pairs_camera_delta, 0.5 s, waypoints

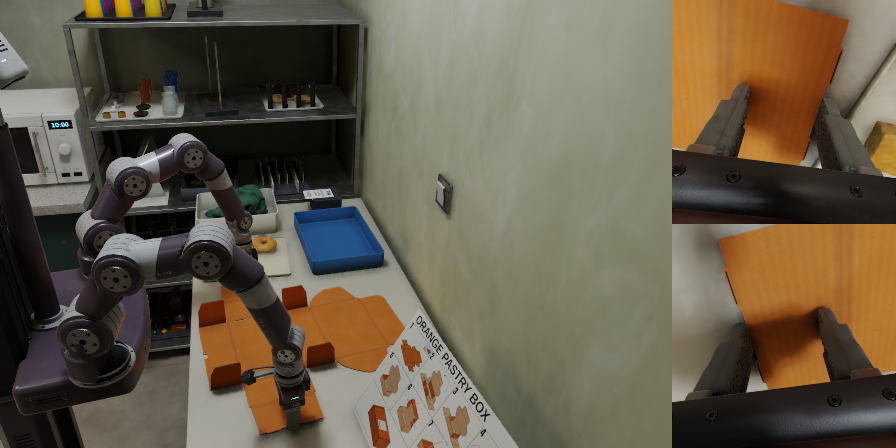R -109 438 1241, -5 84 55, -33 -53 78, 60. L -289 191 1685, 0 91 41, -33 -38 86, 60. Base. Camera 1803, 2 -88 -48

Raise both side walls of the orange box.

R: position x=+0 y=+8 z=-2 rotation rx=+0.9 ry=-0.4 rz=+0.3 grip=-2 | L: position x=-3 y=+2 z=+7 rotation rx=-0.8 ry=+0.0 rz=-0.2 grip=-2 | base forward=+0 left=+0 turn_left=+0.0
